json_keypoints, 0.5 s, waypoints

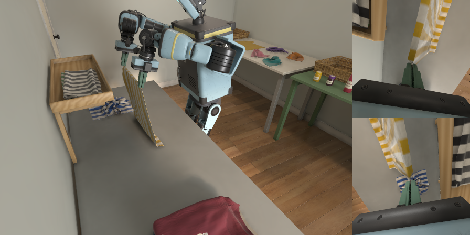R 473 -43 1192, 28 0 -96, 96 2 28, 2. L 472 276 1196, 28 0 -96, -96 0 -28, 2. Base. Camera 715 1145 1611, -36 -75 -56, -90 44 0
{"right": {"points": [439.4, -42.5, 1307.8, 462.1, -43.3, 1189.4, 483.2, -42.8, 1195.5]}, "left": {"points": [438.5, 275.9, 1311.6, 461.2, 276.2, 1193.2, 482.5, 276.3, 1199.4]}, "base": [0.0, 0.0, 0.000]}

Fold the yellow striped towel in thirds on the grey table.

{"right": {"points": [451.6, -42.9, 1373.0, 481.6, -43.7, 1256.4, 500.5, -43.3, 1263.0]}, "left": {"points": [450.5, 276.3, 1377.4, 480.1, 276.6, 1260.8, 499.1, 276.7, 1267.3]}, "base": [0.1, 0.0, 0.000]}
